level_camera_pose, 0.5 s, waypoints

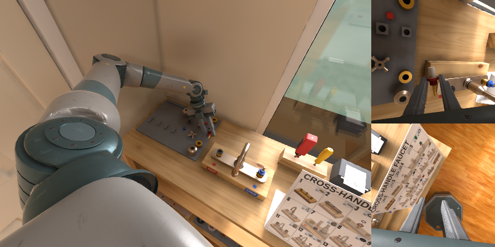R 487 408 -5, 0 100 0, -21 0 -98, 40. L 122 692 546, 36 89 -27, 87 -42 -25, 28. Base. Head 47 48. Camera 815, 0 75 67, 100 0 0
R622602249500600500479500402040 L531673387536589473587458475028 B500500500 E500500

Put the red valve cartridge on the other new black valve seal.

L533668379553564445585456530018
